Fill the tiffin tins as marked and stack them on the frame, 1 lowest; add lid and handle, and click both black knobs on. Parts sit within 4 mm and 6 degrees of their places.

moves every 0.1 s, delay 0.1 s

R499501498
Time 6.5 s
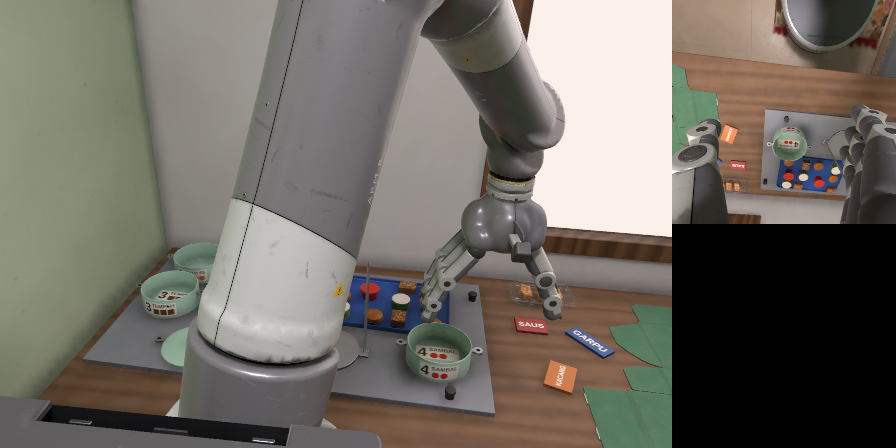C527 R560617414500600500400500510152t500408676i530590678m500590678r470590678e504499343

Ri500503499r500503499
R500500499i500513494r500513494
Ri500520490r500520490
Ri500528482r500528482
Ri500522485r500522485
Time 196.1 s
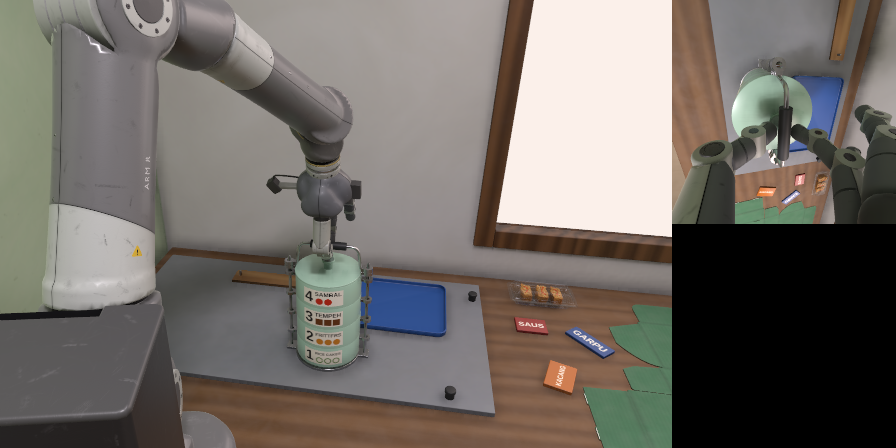C527 R498627475505597525515474595019t500477675i530597675m500520678r470597675e449514380

Ri500517490r500517490
Rt500499501i500516489r500516489
Ri500514490r500512491
Ri500511492r500510492
Ri500506495r500505495
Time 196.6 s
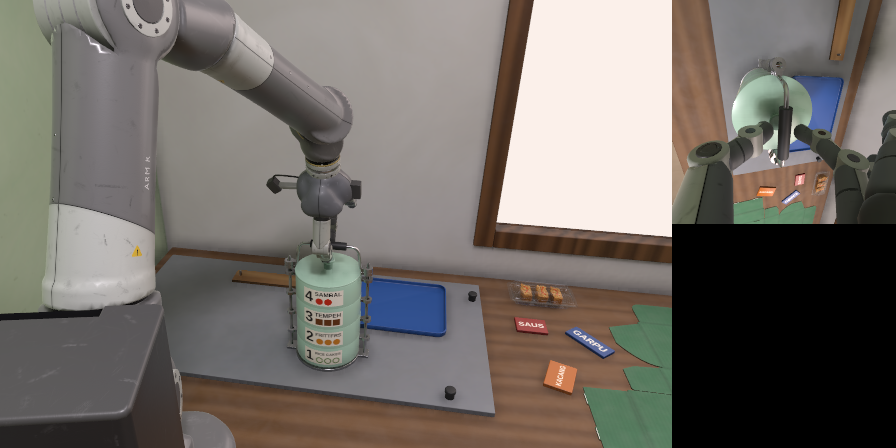C527 R498627475505597525515474595025t500475676i530623658m500523678r470622659e449514380

Rm500501501
Rr500502498
R501499498t500496500m500504501r500505496
R506491497499502500500m500504500r500505496
R515485496499505500500e498504511
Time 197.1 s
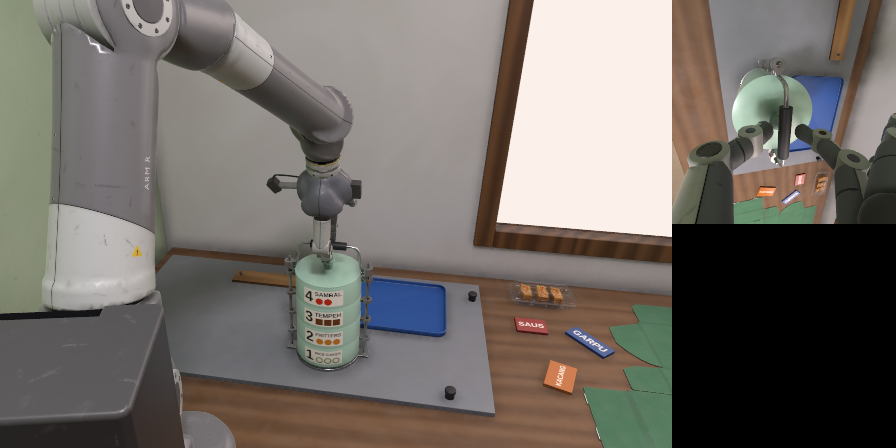C527 R500625475505597525516475595030t500472676i530623658m500526679r470624658e449514380

R532495493498510501500e501509523
R548512489497515501500
R555525485496519501500
R554531481497520502500
R548535478497520502500
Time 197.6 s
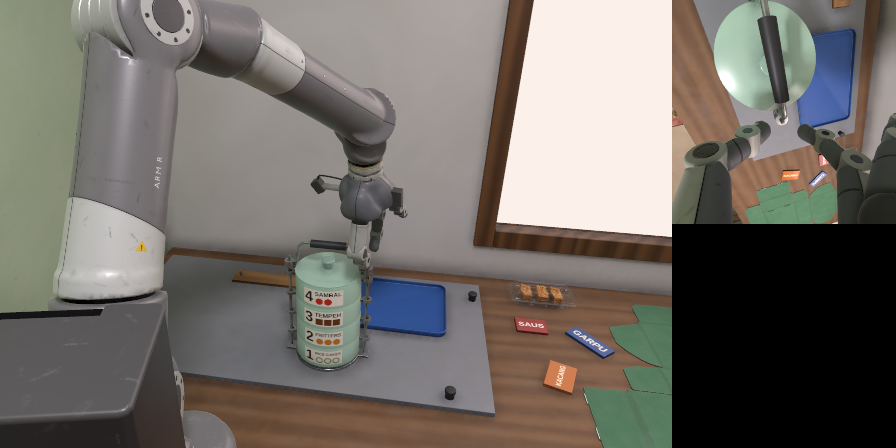C527 R524632469508598517543481588034t500471676i530623658m500528678r470623658e454521393

R545539476497520502500
R542543474497520502500
R539544472497519502500
R535546470498519502500
R532547469498520502500
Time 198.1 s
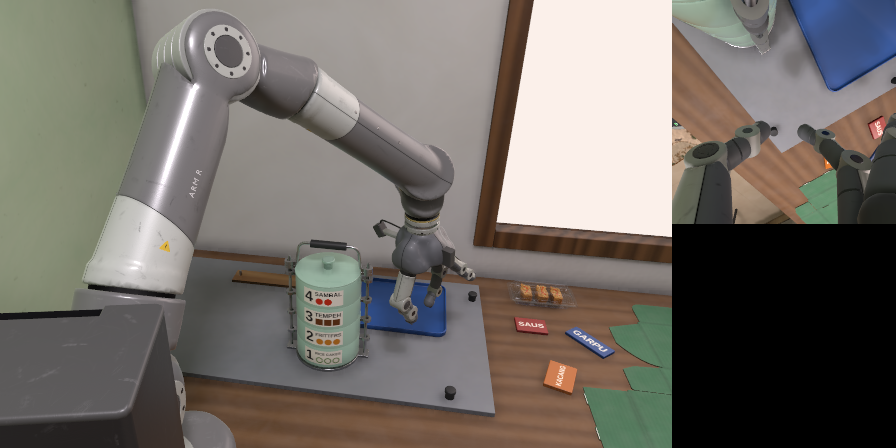C527 R547655456508599507574489566034t500471676i530623658m500528678r470623658e467534409

R528546469498519502500
R524543471499517502500e524533521
R517537478500513502500e519530518
R510530486500509501500e513525514
R504517493500505500500e506515509
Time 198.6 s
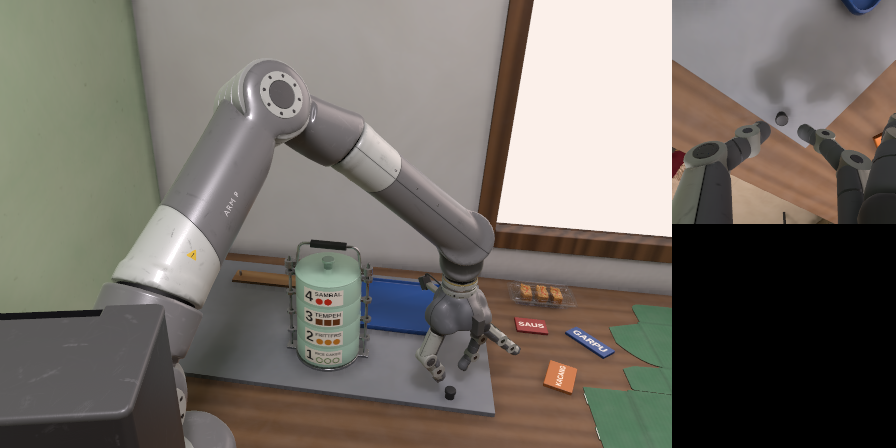C527 R559677443505600503590495543034t500471676i530623658m500528678r470623658e479548417

hold
R499500499i500502498
hold
hold
hold
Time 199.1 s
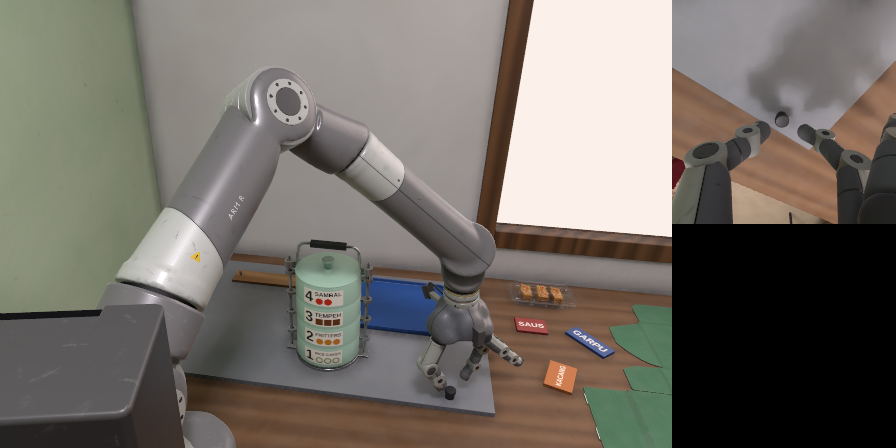C527 R559678443505600503591494541034t500471676i530623659m500528678r470623658e480549417

R499509499
R499518499
R499519499
R499514499
R499507499500500500500
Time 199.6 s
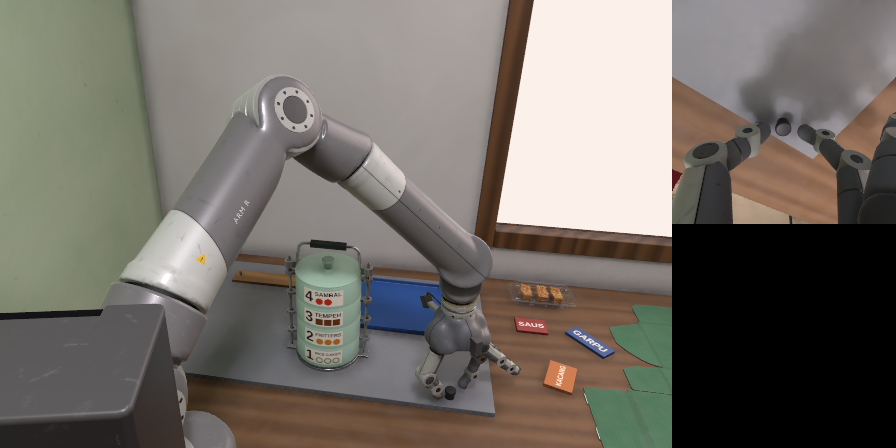C527 R558685443505600502591494542034t500471676i530623659m500528678r470623658e482552419

hold
hold
Rt500505500i500502498m500495500
R500501499t500513500m500487500
hold
Rt500503499i500502498m500496499r500501499
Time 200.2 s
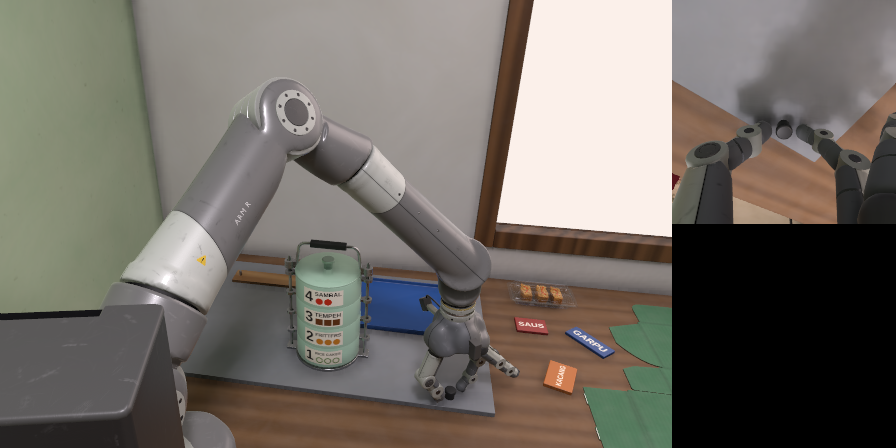C527 R558686443505600502591495542021t500477676i530622659m500521679r470623658e482553419

Rt500505498i500500499m500493497r500499501
Rt500508496i500497503m500487494r500495504
Rt500510496i500493505m500485494r500492507
Rt500510496i500493506m500485494r500491507
Ri500492506r500492506
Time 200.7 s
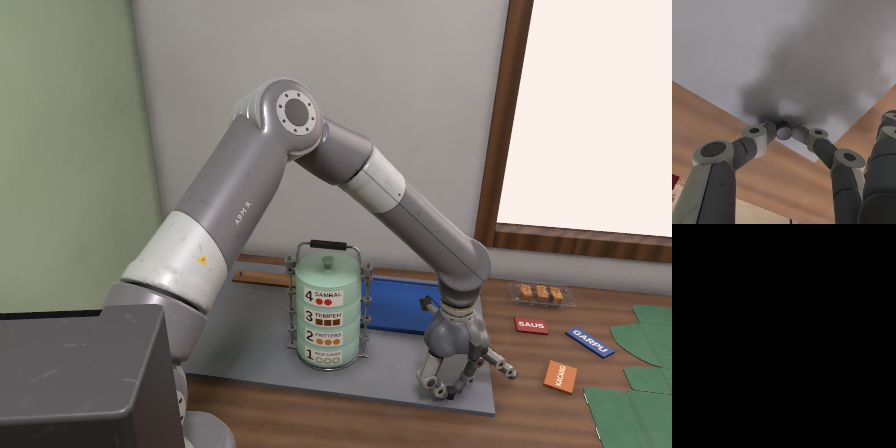C527 R558686443505600502591495542016t500479676i530615665m500519678r470616664e482553419

Ri500492505r500492506
Ri500493505r500492505
hold
Ri500495503r500497502
R500499499i500499500r500496502
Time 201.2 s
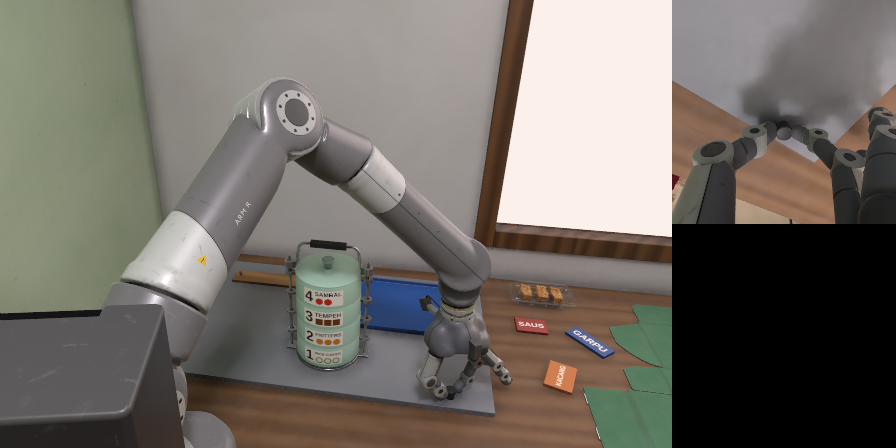C527 R558686443505600502591495542016t500480675i530607671m500519678r470606671e482553419

R499490500500498500500
R496480502500496500500i500499501r500497501
R488470507500490500500i500495502r500497502
R480463512500484500500i500496502r500496502
R474456517500479500500i500500499
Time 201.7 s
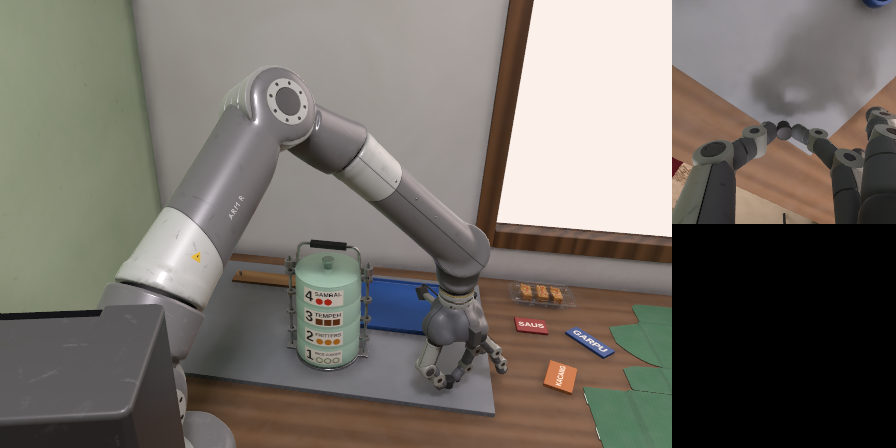C527 R553673446505600503584494555016t500480675i530601674m500519678r470601674e476544415

R471452519500477501500i500497501r500498501
R471449520499476501500i500496502r500498501
R471449519499476500500i500494503
R471449520500476500500e478482486
R471450520500476501500
